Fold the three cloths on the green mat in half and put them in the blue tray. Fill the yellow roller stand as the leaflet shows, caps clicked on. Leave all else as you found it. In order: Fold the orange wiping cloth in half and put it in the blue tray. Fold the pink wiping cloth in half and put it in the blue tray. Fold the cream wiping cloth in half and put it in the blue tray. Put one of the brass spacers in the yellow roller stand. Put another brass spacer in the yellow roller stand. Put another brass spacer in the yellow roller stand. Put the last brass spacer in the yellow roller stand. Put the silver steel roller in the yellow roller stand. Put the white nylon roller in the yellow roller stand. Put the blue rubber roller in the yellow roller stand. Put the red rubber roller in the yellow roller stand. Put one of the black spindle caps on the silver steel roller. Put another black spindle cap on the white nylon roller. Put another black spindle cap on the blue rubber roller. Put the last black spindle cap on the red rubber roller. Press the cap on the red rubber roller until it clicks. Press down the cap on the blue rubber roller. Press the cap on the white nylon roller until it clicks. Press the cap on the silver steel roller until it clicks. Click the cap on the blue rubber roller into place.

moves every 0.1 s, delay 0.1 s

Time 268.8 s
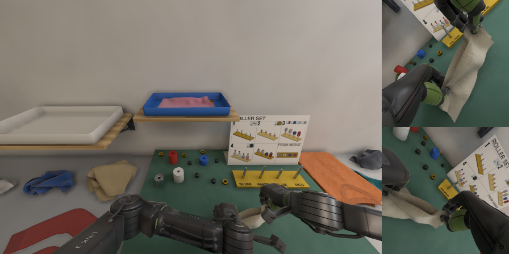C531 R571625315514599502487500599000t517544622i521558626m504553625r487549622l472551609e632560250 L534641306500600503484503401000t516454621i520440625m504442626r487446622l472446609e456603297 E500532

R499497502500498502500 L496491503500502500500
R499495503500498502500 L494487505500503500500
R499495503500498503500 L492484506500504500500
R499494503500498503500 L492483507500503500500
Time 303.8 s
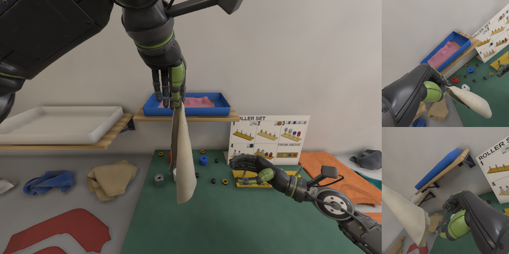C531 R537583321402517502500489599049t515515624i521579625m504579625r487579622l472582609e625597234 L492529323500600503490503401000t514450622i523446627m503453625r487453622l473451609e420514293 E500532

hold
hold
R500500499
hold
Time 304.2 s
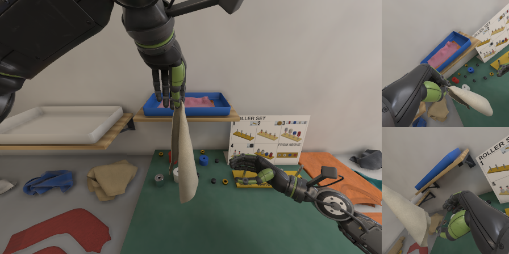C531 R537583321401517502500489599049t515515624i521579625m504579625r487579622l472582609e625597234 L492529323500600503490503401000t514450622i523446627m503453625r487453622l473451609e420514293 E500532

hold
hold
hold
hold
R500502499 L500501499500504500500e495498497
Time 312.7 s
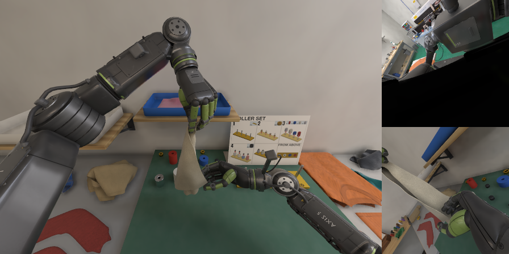C531 R512590317409520464465510593028t515526624i521568625m504569625r488569622l472571609e612607258 L501545323500600500451500587000t514448621i523449626m503452626r487453622l473451609e442531307 E500532

hold
hold
hold
hold
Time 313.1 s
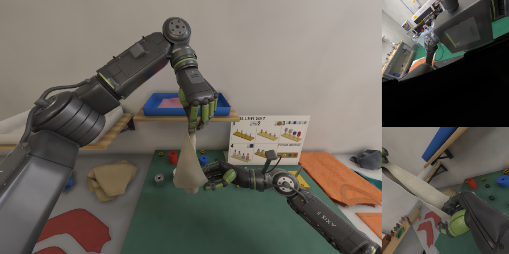C531 R512590317409520464465510593028t515526624i521568625m504569625r488569622l472571609e612607258 L501545323500600500451500587000t514448621i523449626m503452626r487453622l473451609e442531307 E500532

hold
hold
hold
hold
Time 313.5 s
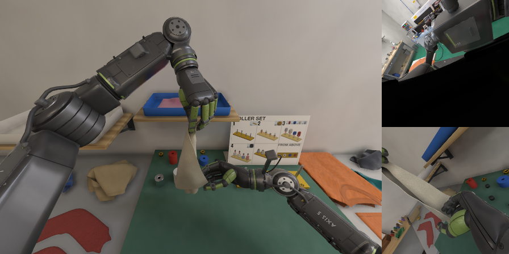C531 R512590317409520464465510593028t515526624i521568625m504569625r488569622l472571609e612607258 L501545323500600500451500587000t514448621i523449626m503452626r487453622l473451609e442531307 E500532

hold
hold
hold
hold
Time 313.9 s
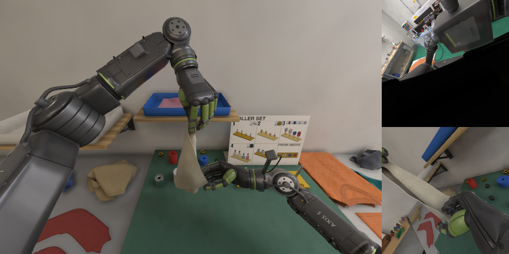C531 R512590317409520464465510593028t515526624i521568625m504569625r488569622l472571609e612607258 L501545323500600500451500587000t514448621i523449626m503452626r487453622l473451609e442531307 E500532

hold
hold
hold
hold
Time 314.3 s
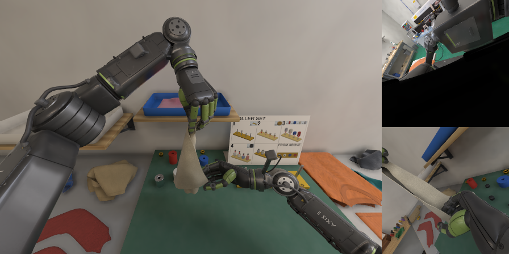C531 R512590317409520464465510593028t515526624i521568625m504569625r488569622l472571609e612607258 L501545323500600500451500587000t514448621i523449626m503452626r487453622l473451609e442531307 E500532

hold
hold
hold
hold
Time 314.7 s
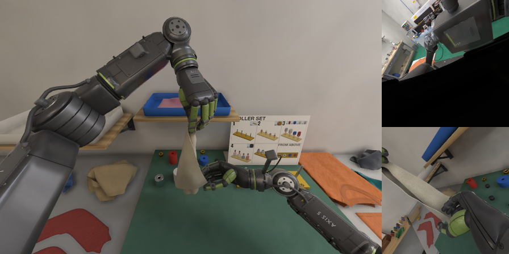C531 R512590317409520464465510593028t515526624i521568625m504569625r488569622l472571609e612607258 L501545323500600500451500587000t514448621i523449626m503452626r487453622l473451609e442531307 E500532

hold
hold
hold
hold
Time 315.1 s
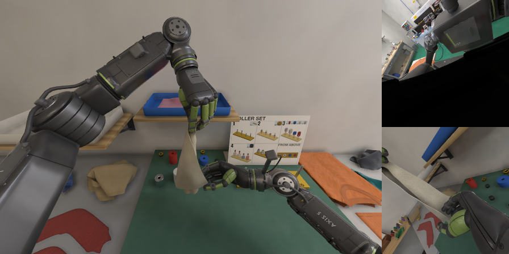C531 R512590317409520464465510593028t515526624i521568625m504569625r488569622l472571609e612607258 L501545323500600500451500587000t514448621i523449626m503452626r487453622l473451609e442531307 E500532

hold
hold
hold
hold
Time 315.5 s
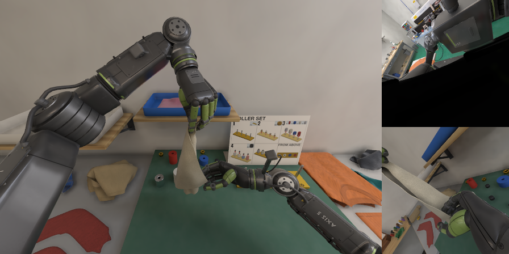C531 R512590317409520464465510593028t515526624i521568625m504569625r488569622l472571609e612607258 L501545323500600500451500587000t514448621i523449626m503452626r487453622l473451609e442531307 E500532

hold
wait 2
R498500498t500503500i500499500r500494500l500495500
Rt501511498i500494499m500497500
R497499497t500504500i500496500m500496500r500497500
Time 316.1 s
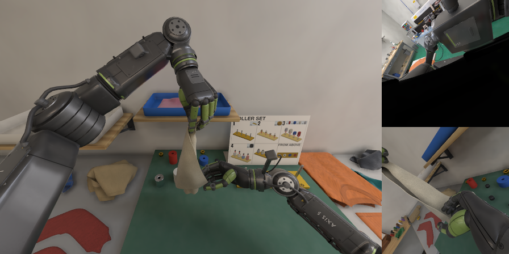C531 R511590317409520464465510593026t515527624i521568625m504568625r488566622l472568609e612607258 L501545323500600500451500587000t514448621i523449626m503452626r487453622l473451609e442531307 E500532

R497499497t500502500i500496500m500495500r500498500l500497500
R497499497t499500501i500497500m500495500r500498500
Rt500506498i500496499m500498499r500496500l500496500
R498500498t500501500i500499500m500498500r500499500l501499500
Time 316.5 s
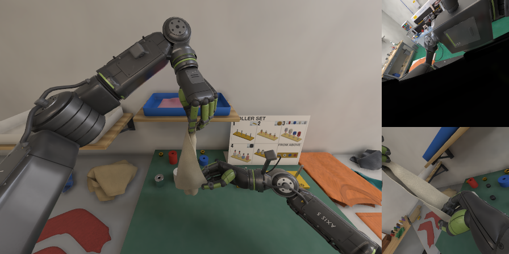C531 R511590316409520464465510593015t515532624i521562625m504562625r488562622l472564609e612606258 L501545323500600500451500587000t514448621i523449626m503452626r487453622l473451609e442531307 E500532

Rt501508498i500496499m500498499r500496500l501496500
Rt500496501i500502501m500501501r500500499l501500500
Rt500506498i500497499m500499499r500497500l500497500
Rt499497501i500502501m500501501r500499500l500499500
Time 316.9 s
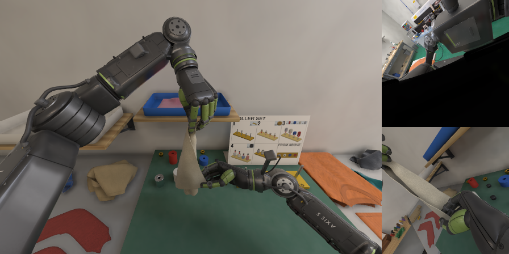C531 R510590316409520464465510593008t516537623i521559624m504561624r488559622l473561609e612606259 L501545323500600500451500587000t514448621i523449626m503452626r487453622l473451609e442531307 E500532

Rt499497502m500500501r500503500l500503500
Rt500498502i500499501m500498501r500496500l500498500
Rt500503501i500495500m500495500l500494500
Rt500506500i500494500m500494500l500494500
Rt500506500i500494500m500494500r500494500l500494500
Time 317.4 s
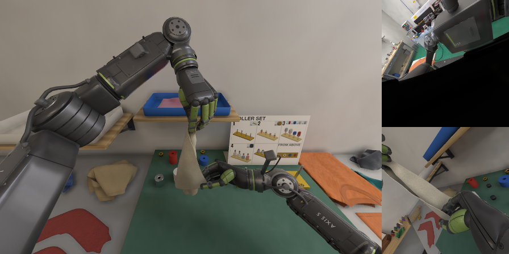C531 R510590316409520464465510593007t515536625i521558626m504558626r488555622l472557610e612606259 L501545323500600500451500587000t514448621i523449626m503452626r487453622l473451609e442531307 E500532

Rt500506500i500494500m500494500r500495500l500494500
Rt500506500i500494500m500494500r500494500l500494500
Rt500507499i500493498m500494499r500496500
Rt500510498m500498499
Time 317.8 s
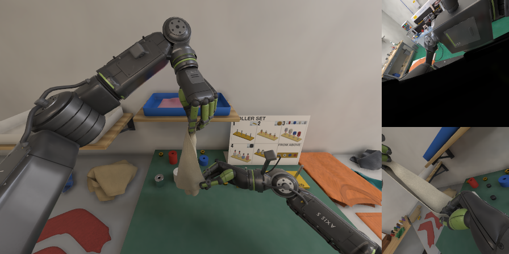C531 R510590316409520464465510593000t515540626i521553627m504552626r487549622l472550610e612606259 L501545323500600500451500587000t514448621i523449626m503452626r487453622l473451609e442531307 E500532

Rt502526489i498485494m500493496
Rt505542478i497477489m501489494
Rt507548470i497473486m501486493
Rm501487493
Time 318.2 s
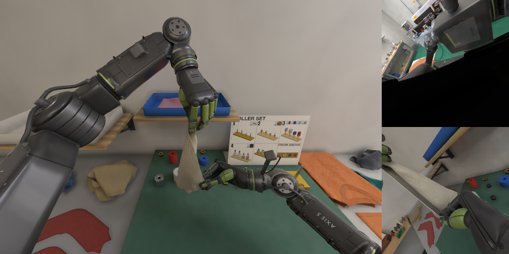C531 R510590316409520464465510593000t514542625i521551626m504550626r488547622l472549610e612606259 L501545323500600500451500587000t514448621i523449626m503452626r487453622l473451609e442531307 E500532

hold
Rm499486492
hold
hold
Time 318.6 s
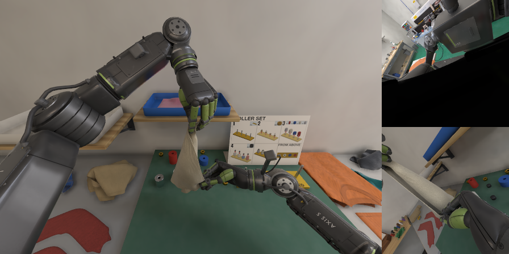C531 R510590316409520464465510593000t514543625i522550626m505551626r488547622l472549610e612606259 L501545323500600500451500587000t514448621i523449626m503452626r487453622l473451609e442531307 E500532

hold
hold
hold
hold
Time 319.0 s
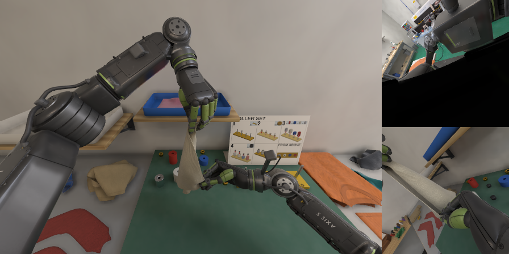C531 R510590316409520464465510593000t514544625i522551626m505551626r488547622l472549610e612606259 L501545323500600500451500587000t514448621i523449626m503452626r487453622l473451609e442531307 E500532

hold
hold
hold
hold
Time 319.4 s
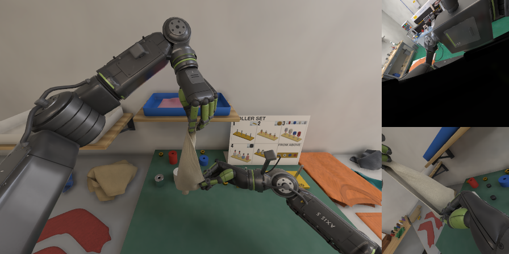C531 R510590316409520464465510593000t514544625i522551626m505551626r488547622l472549610e612607259 L501545323500600500451500587000t514448621i523449626m503452626r487453622l473451609e442531307 E500532

hold
hold
hold
hold
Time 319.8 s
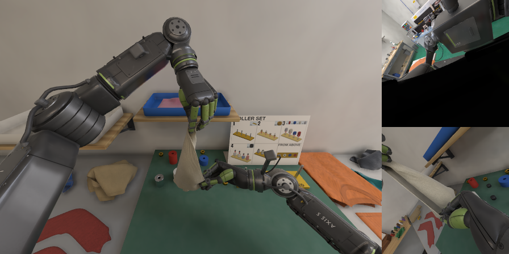C531 R510590316409520464465510593000t514544625i522551626m505551626r488547622l472549610e612607259 L501545323500600500451500587000t514448621i523449626m503452626r487453622l473451609e442531307 E500532

hold
hold
hold
hold
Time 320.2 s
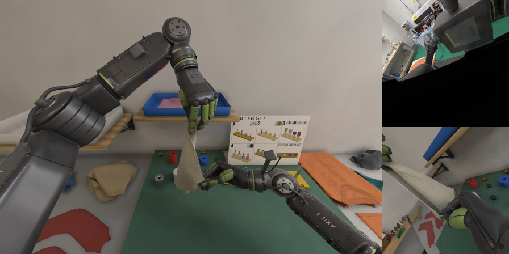C531 R510590316409520464465510593000t514544625i522551626m505551626r488547622l472549610e612606259 L501545323500600500451500587000t514448621i523449626m503452626r487453622l473451609e442531307 E500532

hold
hold
hold
hold
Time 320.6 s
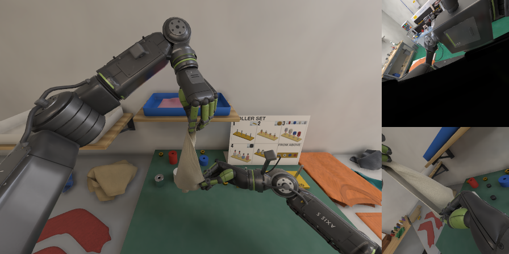C531 R510590316409520464465510593000t514544625i522551626m505551626r488547622l472549610e612606259 L501545323500600500451500587000t514448621i523449626m503452626r487453622l473451609e442531307 E500532

hold
hold
hold
hold
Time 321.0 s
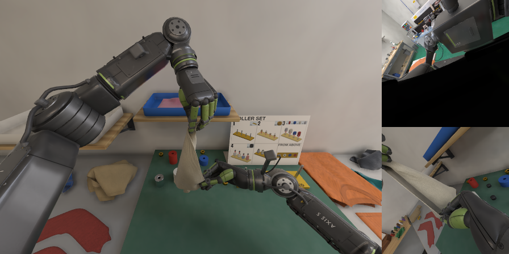C531 R510590316409520464465510593000t514544625i522551626m505551626r488547622l472549610e612606259 L501545323500600500451500587000t514448621i523449626m503452626r487453622l473451609e442531307 E500532

hold
hold
hold
hold
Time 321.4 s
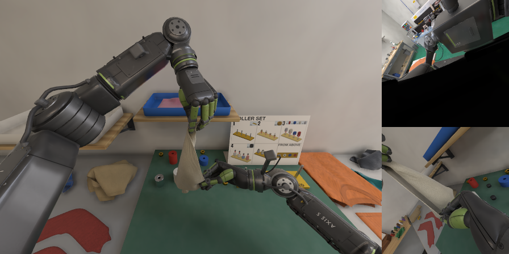C531 R510590316409520464465510593000t514544625i522551626m505551626r488547622l472549610e612606259 L501545323500600500451500587000t514448621i523449626m503452626r487453622l473451609e442531307 E500532

hold
hold
hold
hold
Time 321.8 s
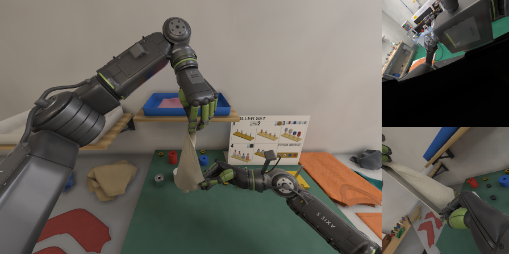C531 R510590316409520464465510593000t514544625i522551626m505551626r488547622l472549610e612606259 L501545323500600500451500587000t514448621i523449626m503452626r487453622l473451609e442531307 E500532

hold
hold
hold
hold
hold
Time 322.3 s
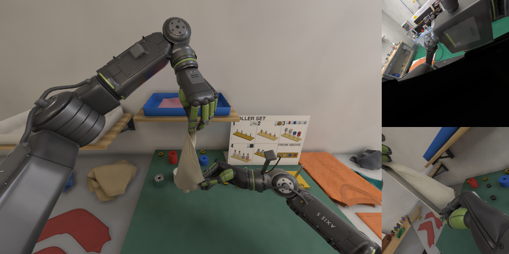C531 R510590316409520464465510593000t514544625i522551626m505551626r488547622l472549610e612606259 L501545323500600500451500587000t514448621i523449626m503452626r487453622l473451609e442531307 E500532

hold
hold
R501500499502502499500 L499500498500495500500
R502499498505503499500 L499500498500491500500
R502498498507504499500 L498500499500487500500
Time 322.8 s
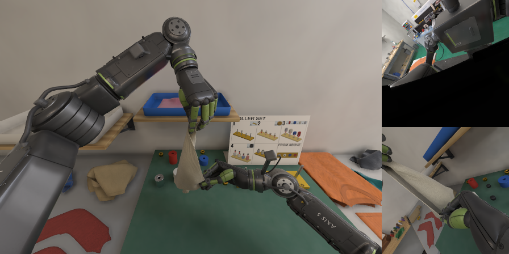C531 R511589316408521466467508594000t514544625i522551626m505551626r488547622l472549610e613606257 L501545323500600500447500585000t514448621i523449626m503452626r487453622l473451609e440531307 E500532

R502497498507506500500 L498500499500484500500
R503496498507506500500e508494492 L498500499500483500500
R503496498508506499500 L498499499500484500500
R502495499508506499500 L498499499500484500500e482497495
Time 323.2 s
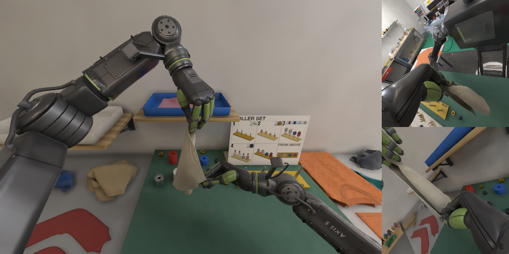C531 R512588316406525476475498597000t514544625i522550626m505551626r488547622l472549610e616604254 L501544323500600500429500570000t514448621i523449626m503452626r487453622l473451609e433532306 E500532

R502495499507505499500t508544472 L497499499500483499500
R503494498507505499500 L496498499500483499500
R503493498507505499500 L496498499500483500500
R502493499506504499500 L496499499500483500500
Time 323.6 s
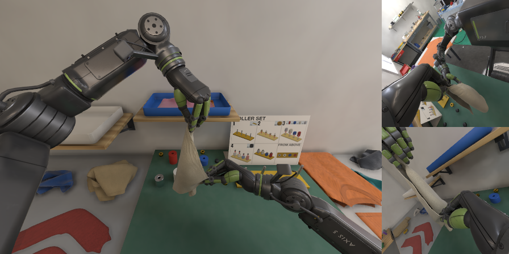C531 R514585316405529487483487598000t514544625i522550626m505551626r488547622l472549610e618603252 L500544323500600500413500550000t514448621i523448626m503452626r487453622l473451609e425530304 E500532

R502493500506504499500 L496499499500483499500
R502492500506504499500 L496498499500483500500e483494491
R502492499505503499500 L495498499500483500500e484491490
R503492499505502499500 L495498499501484500500
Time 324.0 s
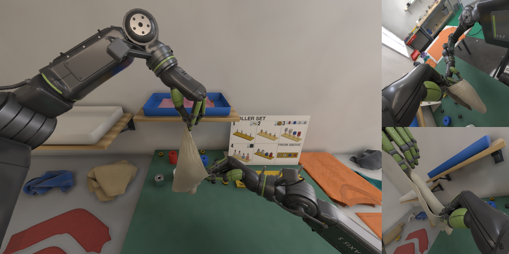C531 R515582317405532496489479597000t514544625i522550626m505551626r488547622l472549610e617604251 L498543323500600500403500525000t514448621i523448626m503452626r487453622l473451609e418528300 E500532

R502492500505502499500 L496498499501484500500
R502492501504502499500 L496498499500483499500
R502492501504501499500 L495498500500483499500
R501491500504500498500 L494497499500483500500
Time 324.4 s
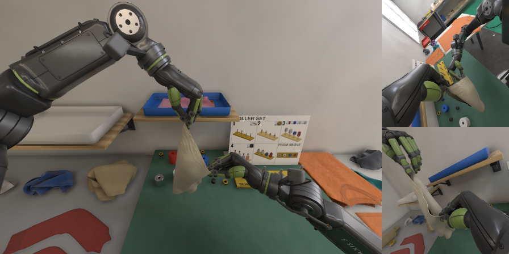C531 R516578318406533500491473596000t514544624i522550626m505551626r488547622l472549610e618603252 L497542324500600500400500500000t514448621i523448626m503452626r487453622l473451609e412526297 E500532

R501490500503500498500 L494497499500483500500
R502490501502501497500 L494497500500483499500
R502489501501501496500 L493496500500482499500e488490487
R501488501501501494500 L492495499501482498500e488489485
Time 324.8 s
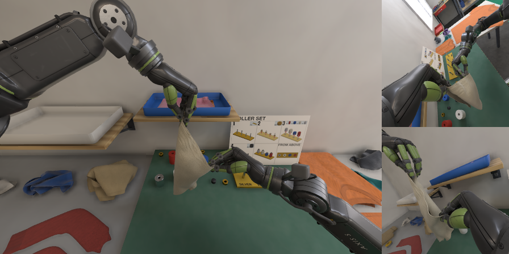C531 R517574318407537502490469595000t514544624i522550626m505551626r488547622l472549610e618601255 L494541324501600500403501474000t514448621i523448626m503452626r487453622l473451609e407523292 E500532

R501487501500501493500 L491495499501482498500e489491486
R501486501499501492500 L490495500500482498500e490492487
R502485502499501491500 L490494500500482498500
R502484503499501490500 L490494500501482497500
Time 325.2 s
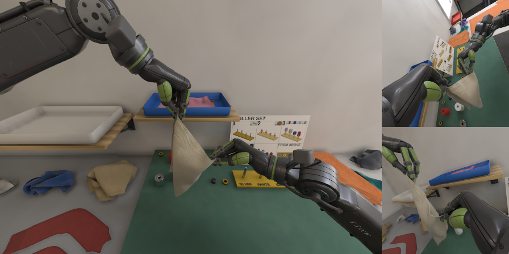C531 R518568319412547504488471595000t514545624i522550626m505551626r488547622l472549610e618594263 L490538324504600501414504449000t514448621i523448626m503452626r487453622l473451609e402519286 E500532

R501483503499502489500 L489493499501482497500
R500482502499502489500 L488493499501483497500
R500482503500502489500 L488492500501484497500
R500481504500502489500 L489492500502484497500
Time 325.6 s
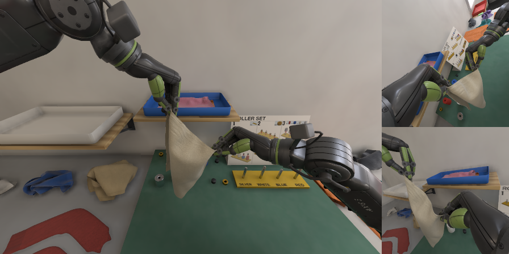C531 R519560321421561505487475596000t514545624i522551626m505551626r488547622l472549610e616585275 L486535325508600504431508428000t514448621i523448626m503452626r487453622l473451609e399516281 E500532

R501479504500502489500 L489492500502485498500
R501478503500502489500 L489491500502487497500
R500477504501502489500 L489490500502488497500e495494488
R499474505503503488500 L489490501503489497500e496494489
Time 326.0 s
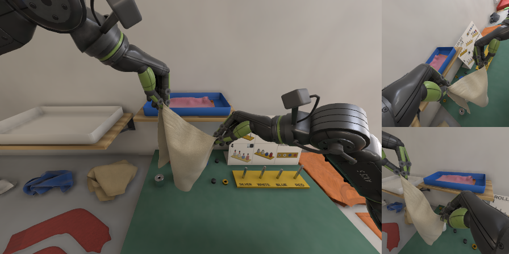C531 R520551323432573507486478596000t514545624i522551626m505551626r488547622l472549610e611572286 L481531326511599509449513415000t514448621i523448626m503452626r487453622l473451609e396514276 E500532

R499471507504504488500 L489488503504489496500e495496490
R499467508505504488500 L489485505505490496500e495497491
R499465509507504487500 L489484506506490496500e496497492
R499462510508505486500 L489483507507490495500e496498492
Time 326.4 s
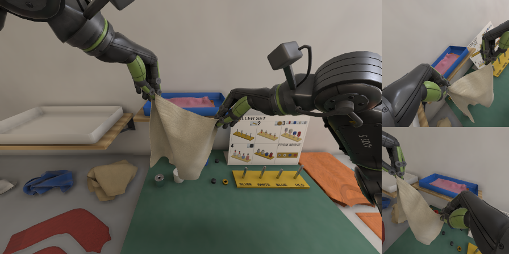C531 R520538327447584515487474596000t514546624i522552626m505552626r488547622l472549610e603555295 L476525328514597517464521409000t514448621i523448626m503452626r487453622l473451609e395512272 E500532

R499460511509506485500 L489482508507491494500e496498492
R498458511510506485500 L488480509508491494500
R498458512510505486500e481453498 L489480509508491495500
R499467509507504489500t507541473e489461493 L492485507507494496500
